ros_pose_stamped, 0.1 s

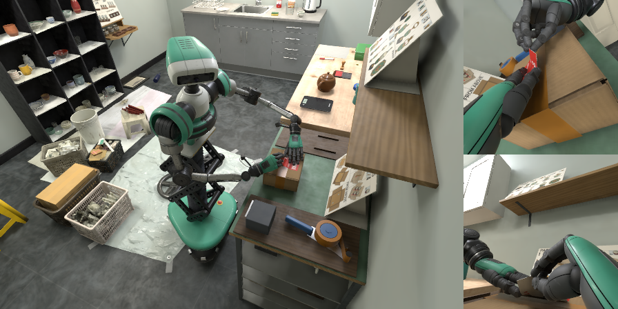R 554 79 980, 45 85 -27, 54 -2 84, 0, tips 13 39 124, 22 49 124, 6 50 124, -11 43 56, -22 42 51. L 586 179 892, 8 -23 -97, -28 93 -24, 34, tips 55 -104 74, 27 -149 89, 5 -158 97, -18 -147 94, -40 -123 85. Base. Camera 784 -940 1930, -34 66 -67, 90 43 -4
right_pose: {position: {x: 0.5536, y: 0.0787, z: 0.9803}, orientation: {x: -0.377, y: -0.701, z: -0.606, w: 0.007}}
right_gripper: {position: 0.0000}
right_thumb: {thumb_x: 0.0133, thumb_y: 0.0387, thumb_z: 0.1241}
right_index: {index_x: 0.0222, index_y: 0.0495, index_z: 0.1242}
right_middle: {middle_x: 0.0062, middle_y: 0.0499, middle_z: 0.1243}
right_ring: {ring_x: -0.0105, ring_y: 0.0429, ring_z: 0.0560}
right_little: {little_x: -0.0220, little_y: 0.0418, little_z: 0.0511}
left_pose: {position: {x: 0.5860, y: 0.1788, z: 0.8916}, orientation: {x: -0.144, y: 0.982, z: -0.119, w: 0.022}}
left_gripper: {position: 0.0339}
left_thumb: {thumb_x: 0.0554, thumb_y: -0.1043, thumb_z: 0.0740}
left_index: {index_x: 0.0267, index_y: -0.1487, index_z: 0.0895}
left_middle: {middle_x: 0.0048, middle_y: -0.1576, middle_z: 0.0966}
left_ring: {ring_x: -0.0176, ring_y: -0.1472, ring_z: 0.0942}
left_little: {little_x: -0.0400, little_y: -0.1231, little_z: 0.0848}
base: {forward: 0.0000, left: 0.0000, turn_left: 0.000}

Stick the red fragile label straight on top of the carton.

right_pose: {position: {x: 0.5554, y: 0.0774, z: 0.9787}, orientation: {x: -0.378, y: -0.701, z: -0.605, w: 0.007}}
right_thumb: {thumb_x: 0.0185, thumb_y: 0.0469, thumb_z: 0.1220}
right_index: {index_x: 0.0217, index_y: 0.0470, index_z: 0.1232}
right_middle: {middle_x: 0.0060, middle_y: 0.0485, middle_z: 0.1236}
right_ring: {ring_x: -0.0108, ring_y: 0.0432, ring_z: 0.0559}
right_little: {little_x: -0.0213, little_y: 0.0410, little_z: 0.0518}
left_pose: {position: {x: 0.5844, y: 0.1804, z: 0.8820}, orientation: {x: -0.142, y: 0.985, z: -0.099, w: 0.016}}
left_gripper: {position: 0.0184}
left_thumb: {thumb_x: 0.0552, thumb_y: -0.1044, thumb_z: 0.0739}
left_index: {index_x: 0.0269, index_y: -0.1413, index_z: 0.0991}
left_middle: {middle_x: 0.0038, middle_y: -0.1516, middle_z: 0.1036}
left_ring: {ring_x: -0.0174, ring_y: -0.1447, ring_z: 0.0976}
